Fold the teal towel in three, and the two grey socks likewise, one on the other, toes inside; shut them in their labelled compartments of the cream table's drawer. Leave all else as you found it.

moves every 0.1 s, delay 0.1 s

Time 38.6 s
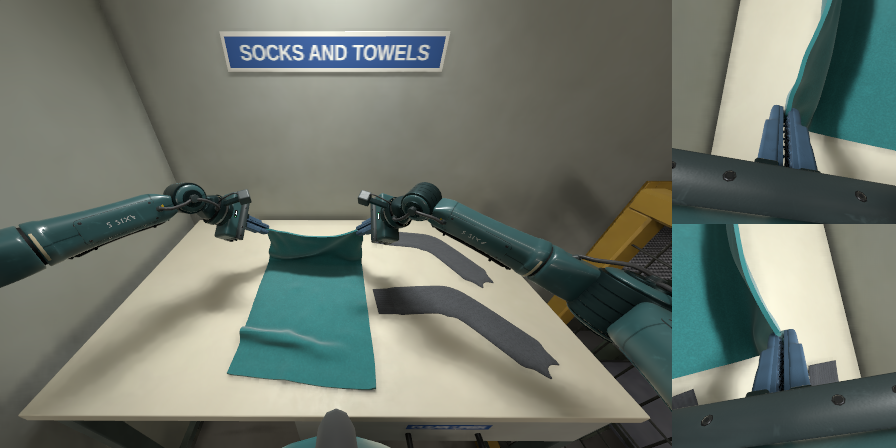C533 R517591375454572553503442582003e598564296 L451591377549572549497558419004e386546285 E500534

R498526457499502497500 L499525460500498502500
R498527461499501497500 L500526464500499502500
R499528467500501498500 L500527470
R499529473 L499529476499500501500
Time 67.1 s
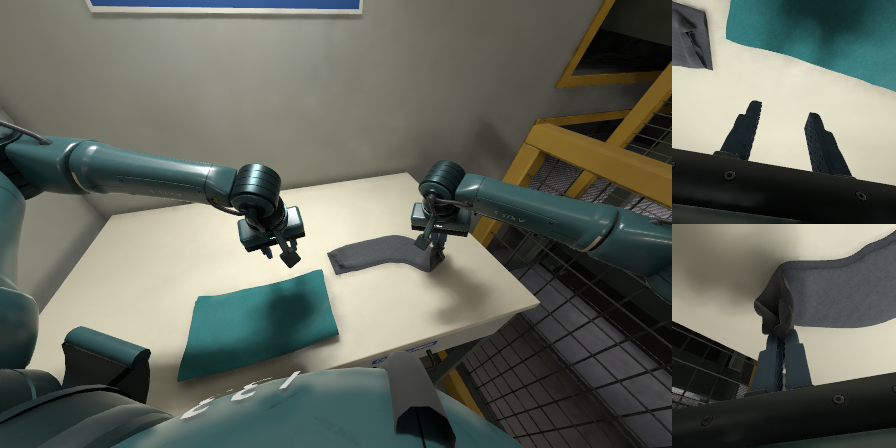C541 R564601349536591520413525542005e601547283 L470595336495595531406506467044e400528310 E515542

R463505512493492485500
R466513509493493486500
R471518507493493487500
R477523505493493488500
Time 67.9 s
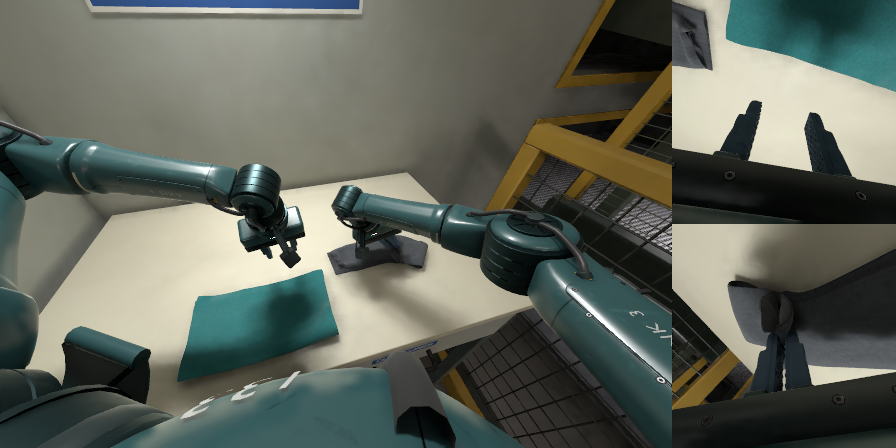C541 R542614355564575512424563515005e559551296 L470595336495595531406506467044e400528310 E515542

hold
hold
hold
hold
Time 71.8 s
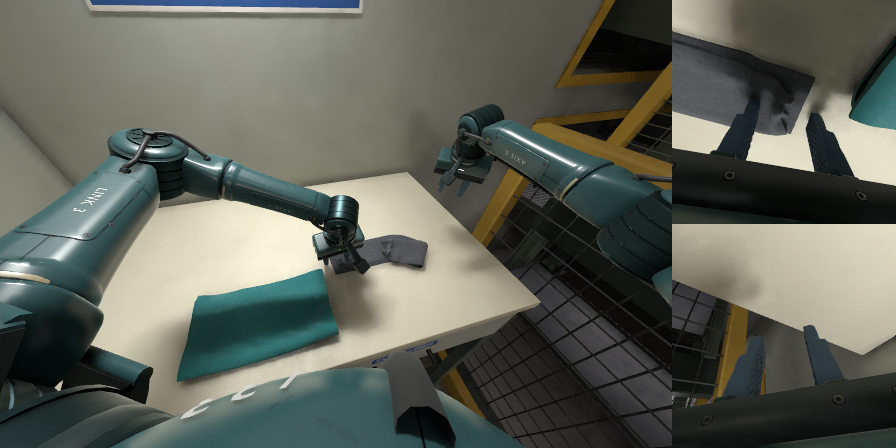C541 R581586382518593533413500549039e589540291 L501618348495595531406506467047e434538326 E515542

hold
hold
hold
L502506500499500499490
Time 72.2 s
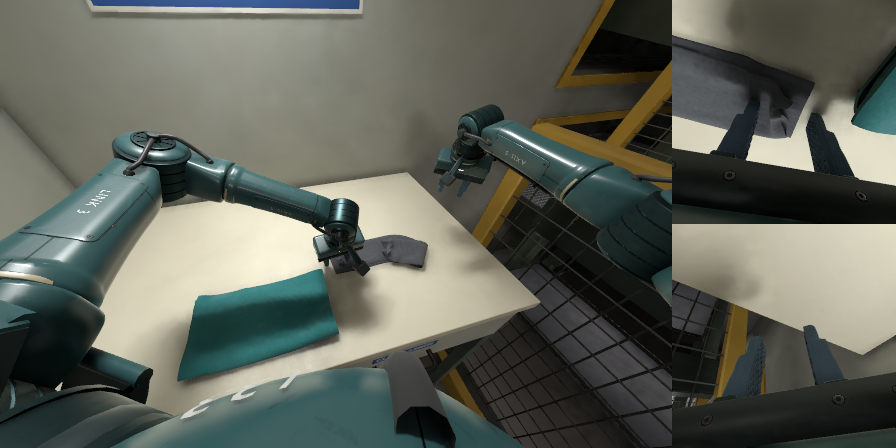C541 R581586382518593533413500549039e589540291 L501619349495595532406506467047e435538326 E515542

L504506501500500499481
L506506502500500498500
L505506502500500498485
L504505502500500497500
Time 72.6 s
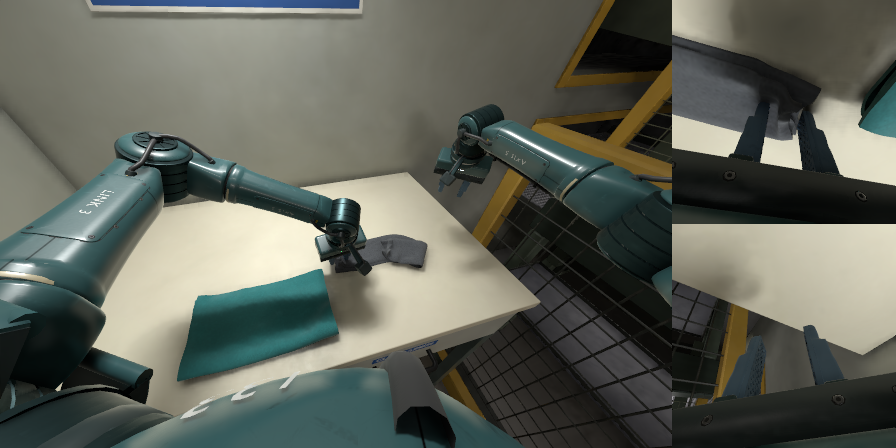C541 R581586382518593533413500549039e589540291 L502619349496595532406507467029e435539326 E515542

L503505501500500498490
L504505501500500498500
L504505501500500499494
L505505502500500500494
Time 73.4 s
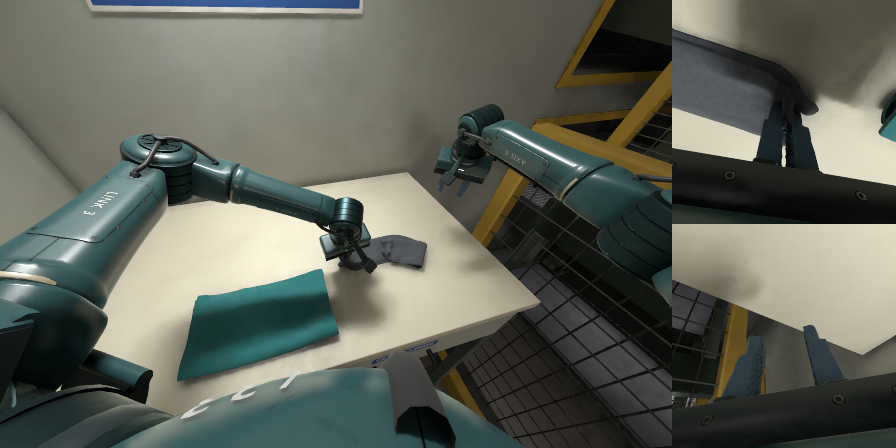C541 R581586382518593533413500549039e589540291 L506618351500594534406512467005e436539326 E515542

hold
hold
hold
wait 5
L505492501500503502500
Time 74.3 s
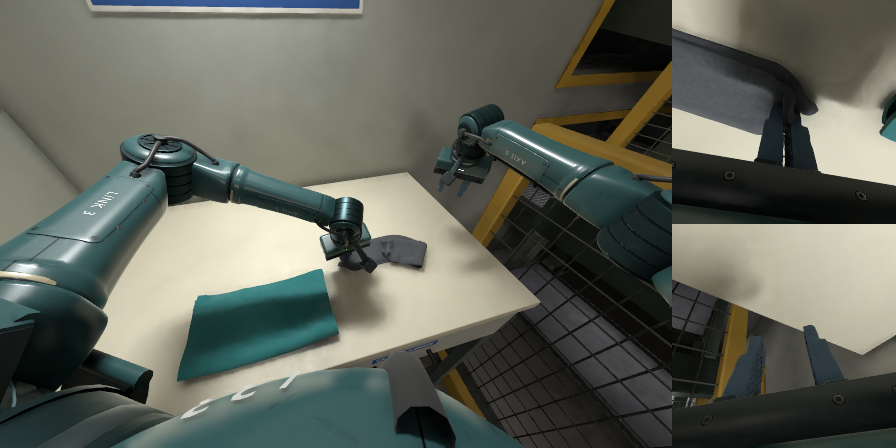C541 R581586382518593533413500549039e589540291 L506618351501594533406512467004e437539327 E515542

L511478503500506504500
L517467506500507504500
L521464506500508505500
L528467508501508505500
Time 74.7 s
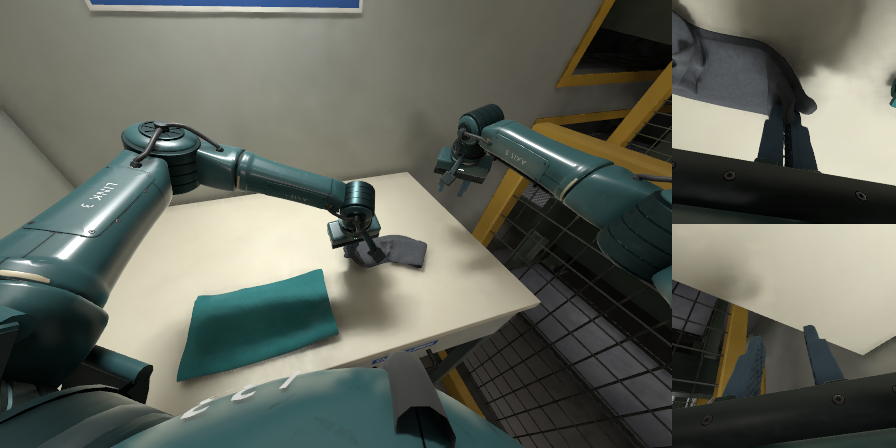C541 R581586382518593533413500549039e589540291 L511609352499594533404508475004e440535327 E515542

L535474510501508505500
L540481509500508505500
L543487507500508505500
L542496502500508505500
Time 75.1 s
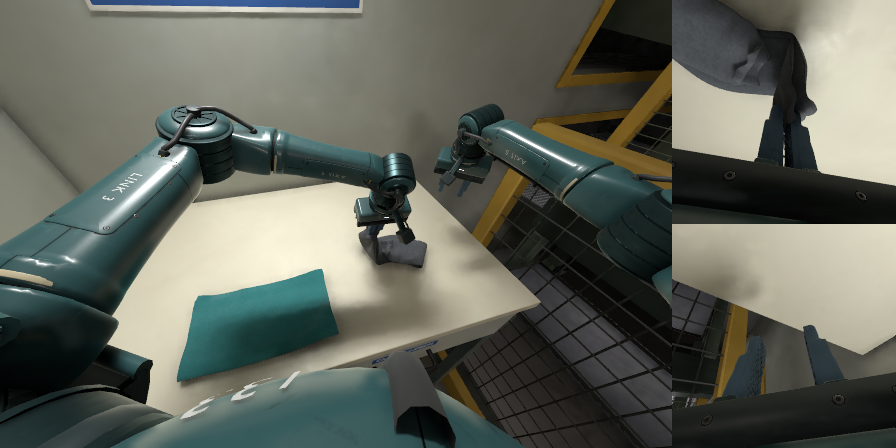C541 R581586382518593533413500549039e589540291 L526598356496594533401500486004e454530326 E515542

L541504498500509504500
L538511496500509504500
L533516495500508504500
L526521495500507505500
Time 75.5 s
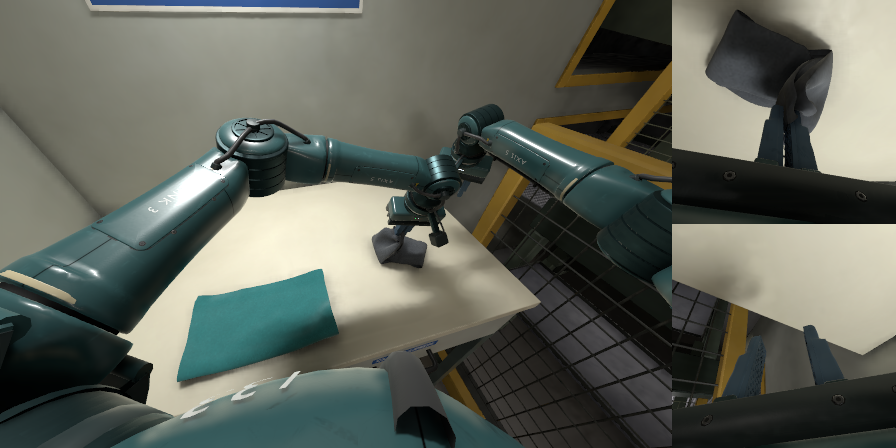C541 R581586382518593533413500549039e589540291 L543601355493594533400493499004e473533322 E515542

L519524497500507504500
L515524498500507503500
L512521498500506503500
L507513498
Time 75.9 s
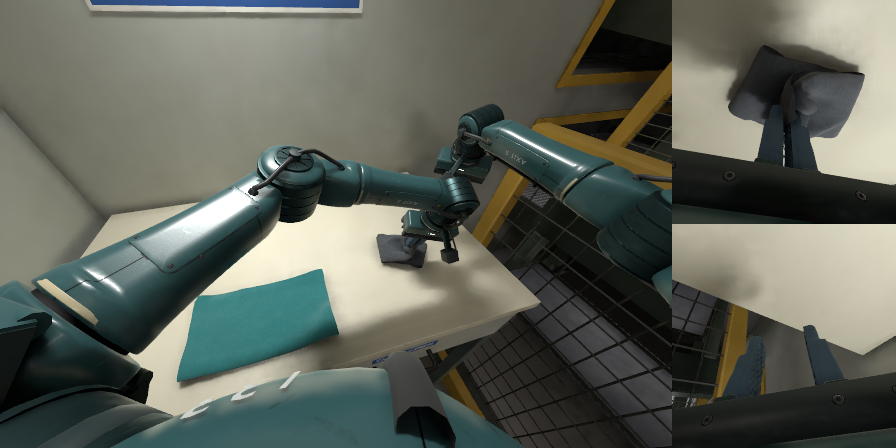C541 R581586382518593533413500549039e589540291 L551610354491594533401487508004e485540317 E515542

hold
L500501501
hold
hold
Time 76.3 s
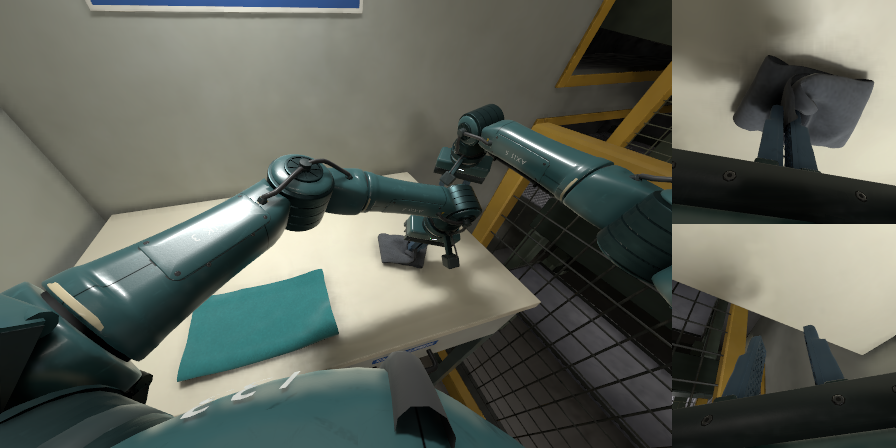C541 R581586382518593533413500549039e589540291 L553613353490594534401486510004e488542315 E515542

hold
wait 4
L502498500499500498522
L506496500499500496528
L513493498498500491500
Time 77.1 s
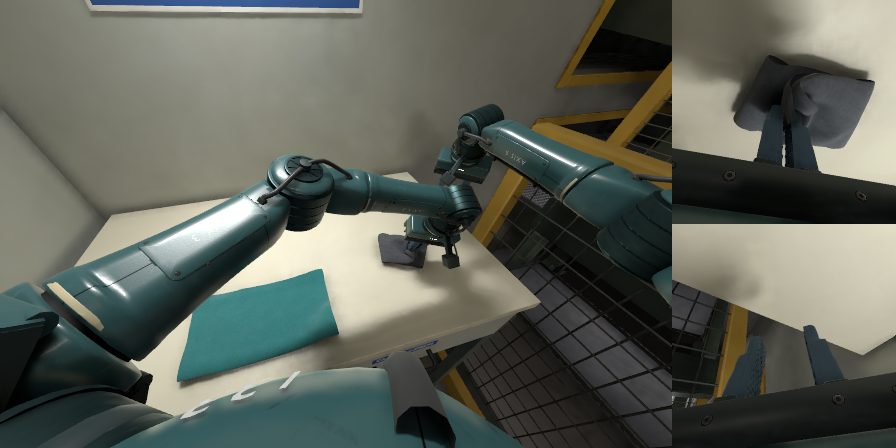C541 R581586382518593533413500549039e589540291 L553612353491594533401487510009e488542315 E515542

L519489496498500486518
L519484497497500482500
L515479498497500481504
R500500499 L507471500496498480500
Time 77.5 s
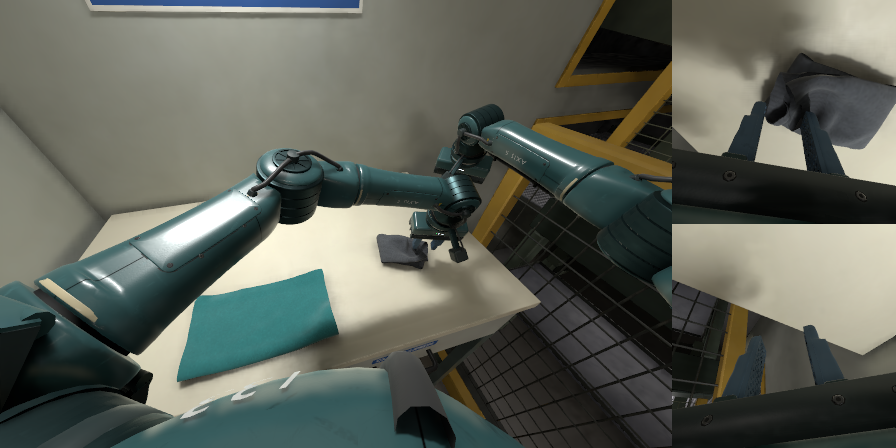C541 R581586382518593533413500549039e589540291 L560608352509595531401506510036e484541318 E515542

R500500498500501501500 L498465503495495479500
R500502496501503503500 L488472511494487480500
R500503493501504504500 L481484518493478483500
R501504490502506506500 L475493526490468484500
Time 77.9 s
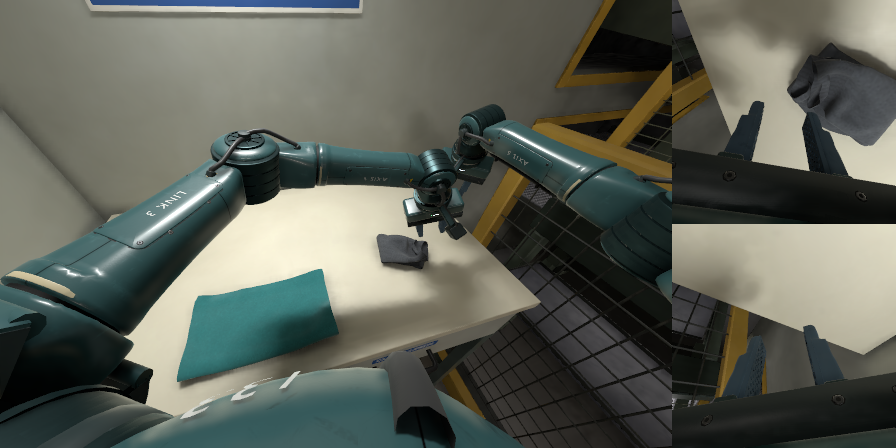C541 R581587381517593533414498551039e591541290 L559595354534590527406535500040e468537324 E515542

R506506487503505507503 L465495539487459483500
R509508484505501508500 L455497550483453480500
R511508484508495510500 L450498555479452477500e455511505
R501506487509499511500 L466502532479458477500e469510502
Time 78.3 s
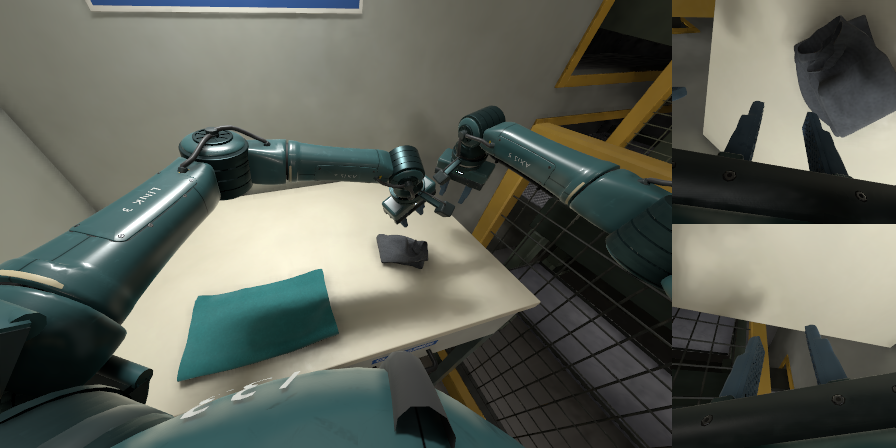C541 R581588376517594529425493566042e594542288 L547593367536585538429552452040e456538327 E515542

R500505485507504511500 L467501532482457480503
R499508480506509513500 L466503533484458482500
R500508476506513516500 L466504533486458483500
R501510471507517518500 L466505533486458483500
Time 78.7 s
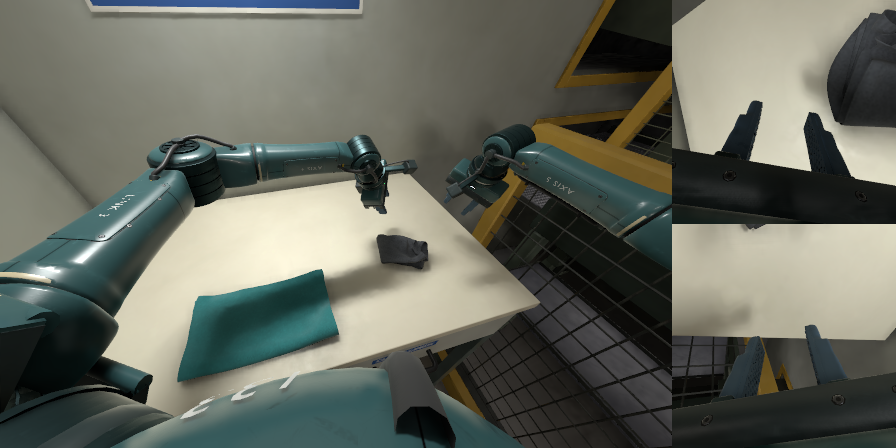C541 R582591370504592539433474569042e608547278 L533594380538584540490546412043e444542327 E515542

R502511468508519520500 L466506533486458483500
R502513465508521522500 L465507534487458484500
R503513464508522523503 L466508532487458484500
R503512464508523524500 L465508532487457483500
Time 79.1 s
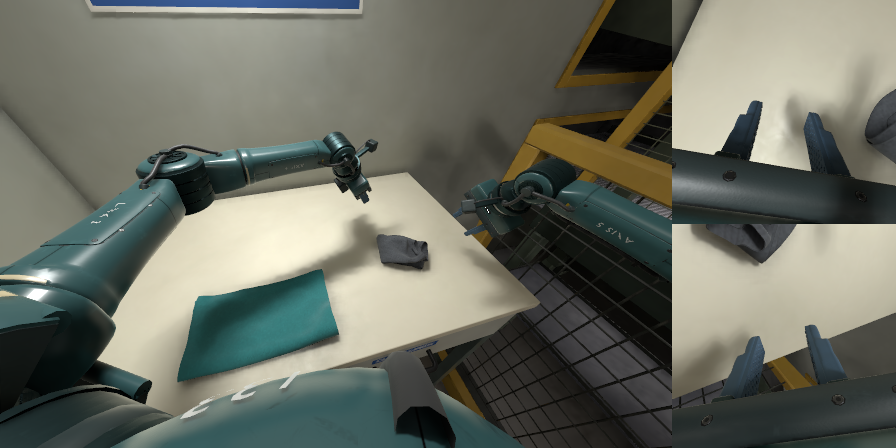C541 R583596356491586550465450579042e621555261 L518596395532583545553523419043e440546326 E515542

R503511465508522523500 L466508531487459484500
R503510470506519520500 L471507527489465486500
R502508476505515516500 L478505521492472489500
R501505487503508509500 L487503511495484494500
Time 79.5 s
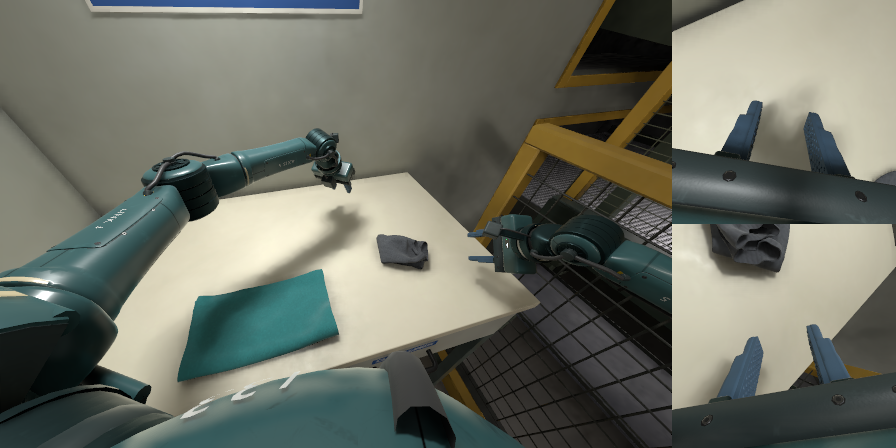C541 R585601342483575564509437577045e630560240 L504599407525585546592494461043e440549326 E515542

L496501504
hold
R500500500
B499500501
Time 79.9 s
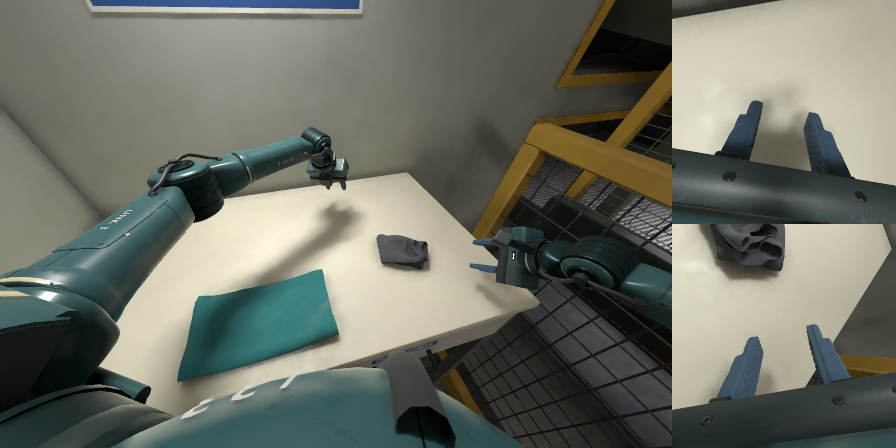C541 R585602339482572567520435574045e631560235 L501600410523586545596487475043e442549326 E515542

B495499505
B486496512
B475493521
B464490530
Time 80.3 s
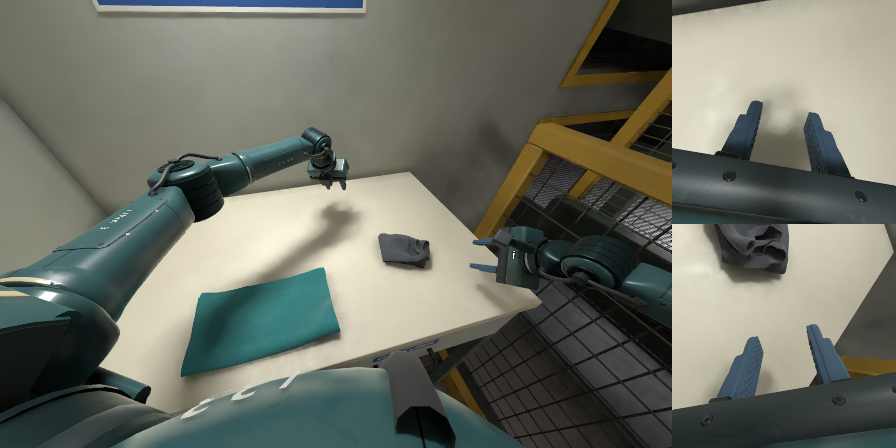C542 R585602338482572567519436574045e631560235 L501601410523586545596487475043e442549325 E515542

L499498499 B456487538
B449485544
B443483549
B438481553
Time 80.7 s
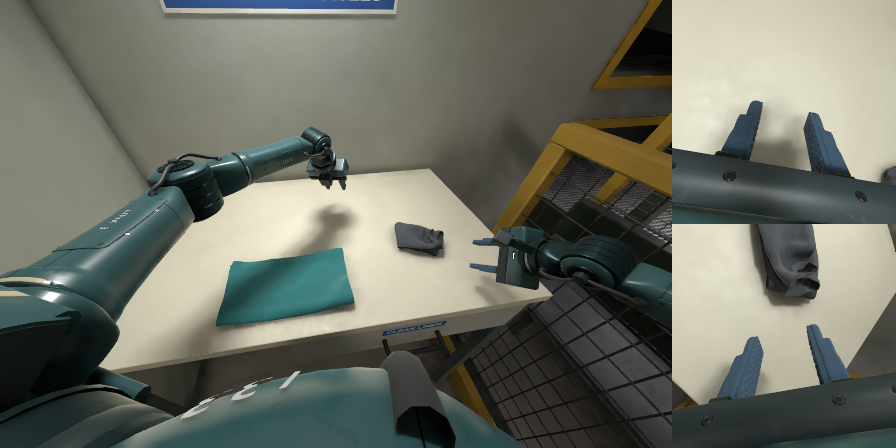C541 R585602338482572567519436574045e631560235 L500600410523586545596487475043e442549326 E515542

B435479556
B434479557
B435480556
B437481554
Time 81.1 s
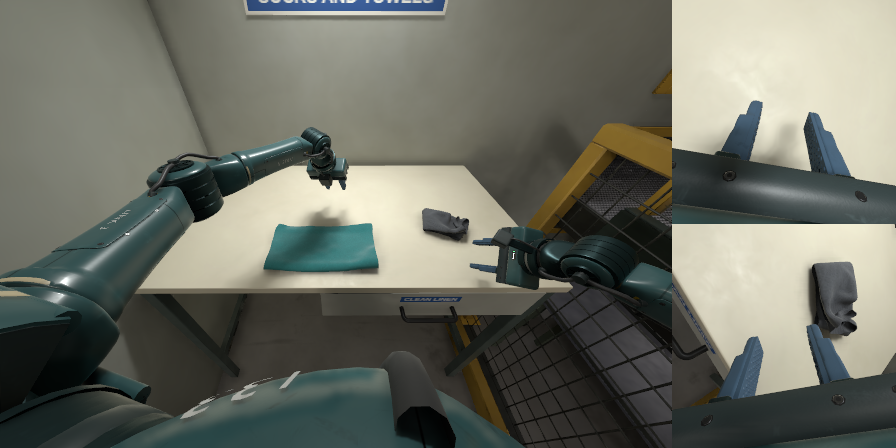C541 R585602339482572567519436574045e631560235 L501600410523586546596487475043e442549326 E515542

B442482551
B447483546
B453486541
B461489534
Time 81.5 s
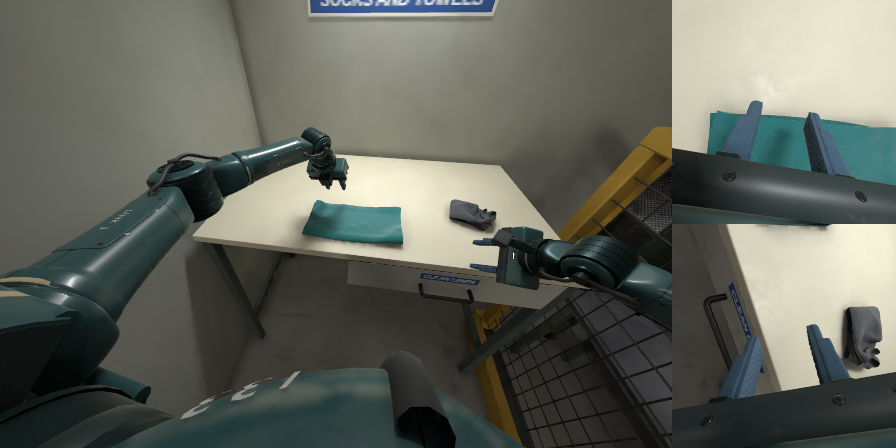C541 R585602339482572567519436574045e631560235 L501600410523586546596487475043e442549326 E515542

B471492525
B481495516
B491498508
hold
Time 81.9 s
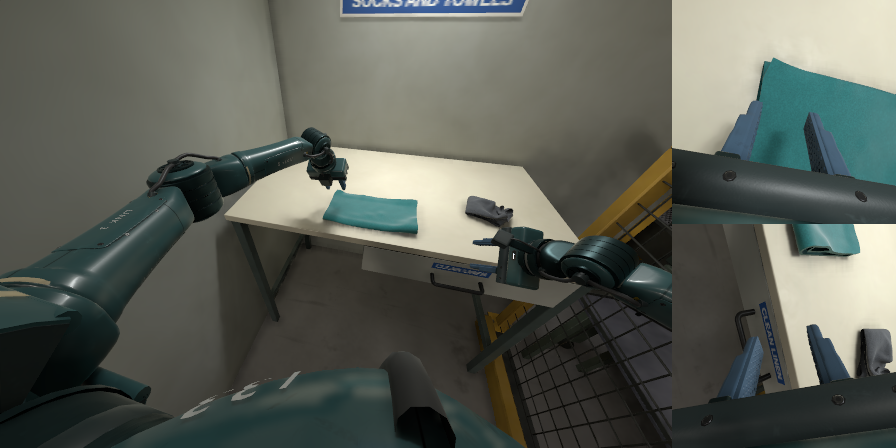C541 R585602339482572567519435574045e631560235 L501600410523586546596487475043e442549326 E515542

hold
hold
hold
hold
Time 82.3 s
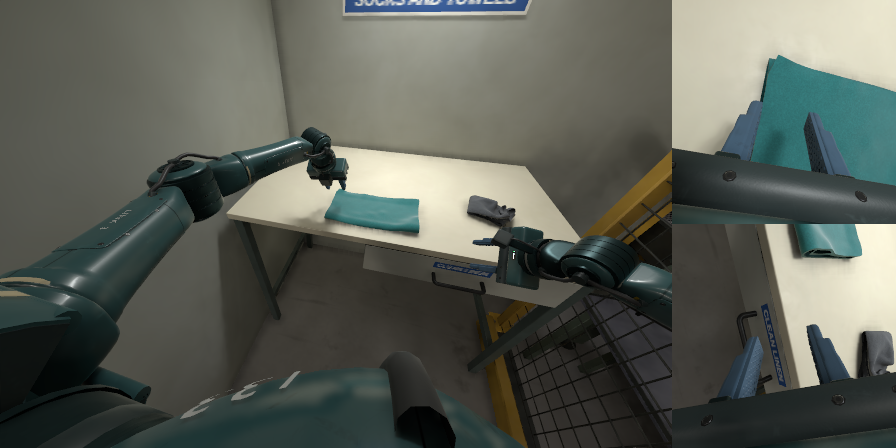C541 R585602339482572567519436574045e631560235 L500600410523586545596487475043e442549326 E515542

hold
hold
E486499
E458497
E426495
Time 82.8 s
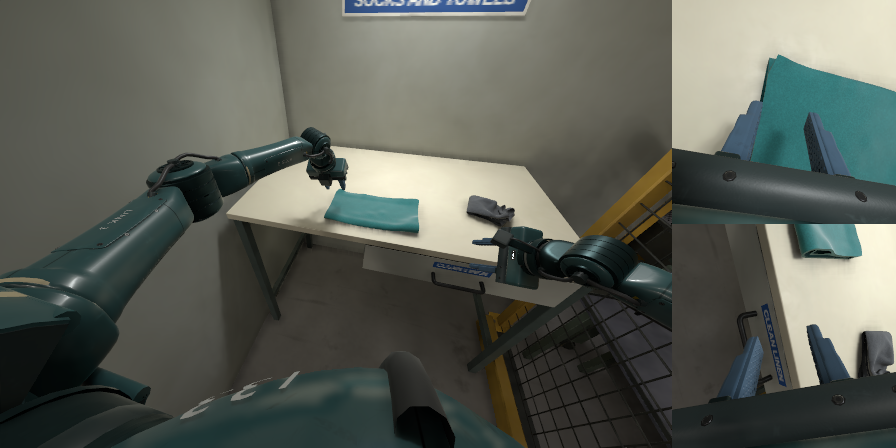C541 R584602339481572567519436574045e631560236 L499600410523586546596487476043e441549326 E514542

E404494
E401494
E420495
hold
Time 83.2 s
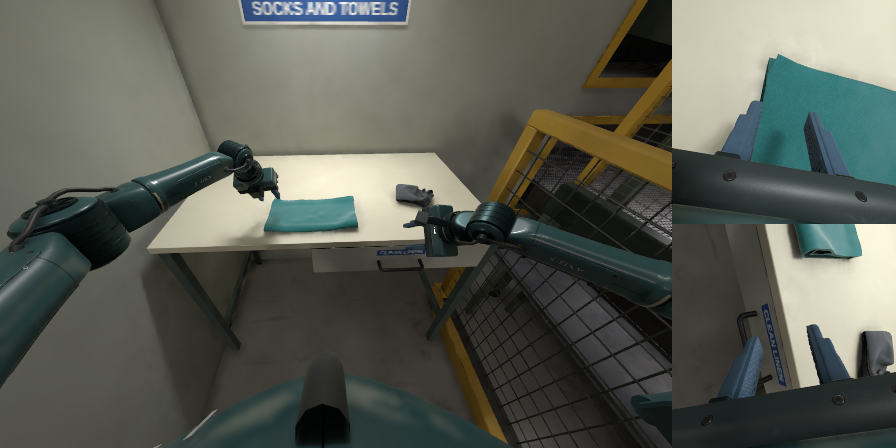C540 R542603361460572557492436576045e621560280 L438601398506586551599487510043e412550299 E495541

hold
hold
hold
hold
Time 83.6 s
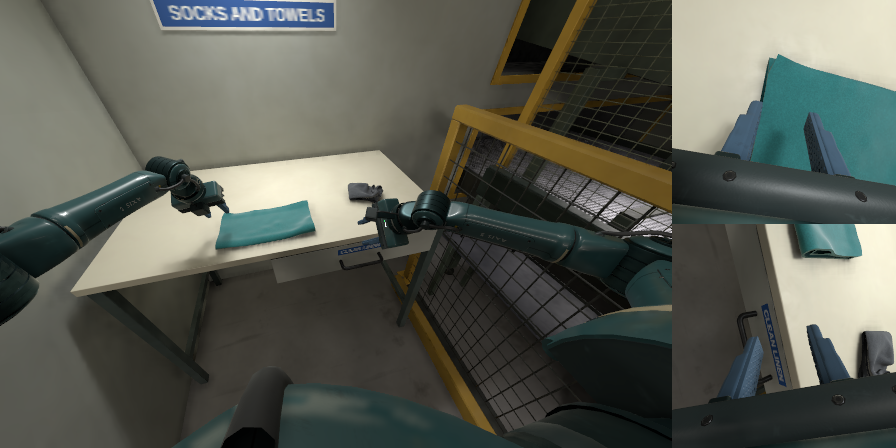C539 R519603365451572549480436574045e611561299 L411601386497586551596487526043e402550283 E485540

hold
hold
R504514501
R508529502
R512541502
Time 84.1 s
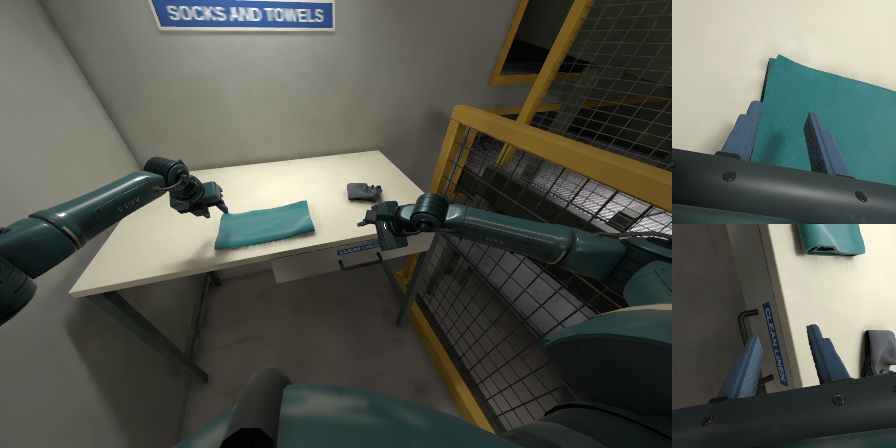C539 R520607366451572549480436574045e611561299 L410601385497586551596487526043e402550283 E485540

R513545503
R513547502
R512546503
R509544505
